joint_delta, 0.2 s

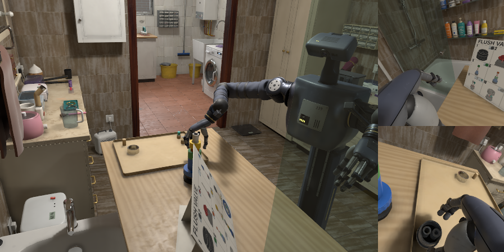R joints 35 74 -42 128 40 -79 93, 486 -336 75, 16 20 -97, 79 -61 0, 61, tips 15 9 125, 23 85 126, 6 84 125, -10 40 66, -21 39 60. L joints 87 81 -64 125 59 -73 83, 529 341 291, 41 -26 -88, -83 -51 -23, 96, tips 15 13 123, 24 -105 124, 6 -106 125, -10 -40 66, -21 -39 59. Torso joints 671. Base. Camera 1275 635 727, -55 -73 -40, -81 59 4

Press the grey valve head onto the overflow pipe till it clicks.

R488486490492476507506501t500500500i500500500m500500500r500500499l500500500 Lt500500500i500500500r500500499l500500500 B500500500
